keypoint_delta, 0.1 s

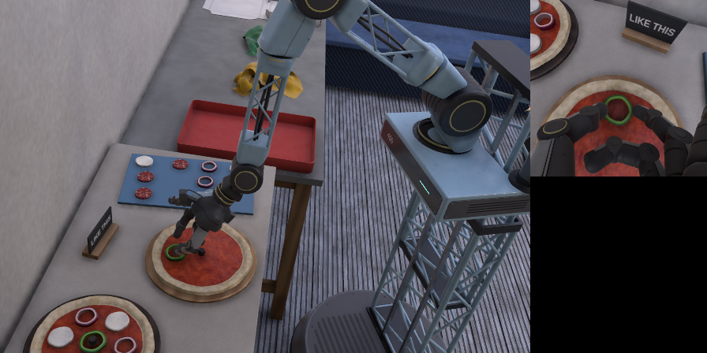R -93 1093 1070, -55 83 -9, -15 0 99, 38, tips 0 -29 176, 30 128 154, 0 32 178, -30 -25 119. Camera 1162, 7 62 78, 99 -12 0

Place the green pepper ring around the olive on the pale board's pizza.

R498511500500499495499499504t500500500i500501499m500500500r500500500
